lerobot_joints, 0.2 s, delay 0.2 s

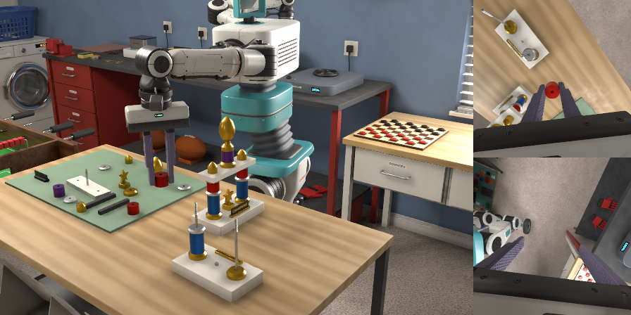R joints 105 6 68 127 65 97 43, 138 -507 1093, 0 0 -100, 0 -100 0, 128. L joints 78 140 -77 74 -82 97 -110, -52 731 1053, 1 0 -100, 72 69 0, 31. Torso joints 396. Base. Camera -684 1619 1506, 42 -84 -35, -90 -44 -1
{"right_j1.pos": 105.2, "right_j2.pos": 5.9, "right_j3.pos": 67.6, "right_j4.pos": 126.8, "right_j5.pos": 65.4, "right_j6.pos": 96.8, "right_j7.pos": 42.8, "right_grip.pos": 100, "left_j1.pos": 77.9, "left_j2.pos": 139.7, "left_j3.pos": -77.2, "left_j4.pos": 74.5, "left_j5.pos": -81.8, "left_j6.pos": 97.1, "left_j7.pos": -109.9, "left_grip.pos": 24, "t1.pos": 396.0, "forward.pos": 0.0, "left.pos": 0.0, "turn_left.pos": 0.0}

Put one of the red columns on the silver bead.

{"right_j1.pos": 105.2, "right_j2.pos": 5.9, "right_j3.pos": 67.5, "right_j4.pos": 126.8, "right_j5.pos": 65.3, "right_j6.pos": 96.9, "right_j7.pos": 42.8, "right_grip.pos": 100, "left_j1.pos": 77.8, "left_j2.pos": 140.2, "left_j3.pos": -77.6, "left_j4.pos": 58.7, "left_j5.pos": -84.2, "left_j6.pos": 98.8, "left_j7.pos": -126.3, "left_grip.pos": 0, "t1.pos": 395.2, "forward.pos": 0.0, "left.pos": 0.0, "turn_left.pos": 0.0}
